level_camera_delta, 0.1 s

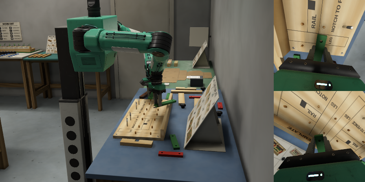R 105 581 1678, 4 100 -4, -55 6 83, 29. L 80 620 1969, 0 100 0, -97 0 23, 29. Base. Camera 681, -1 29 96, 100 3 0

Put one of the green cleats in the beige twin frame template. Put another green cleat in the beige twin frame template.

R451502458500468500486 L486501435500497500488 B500500500
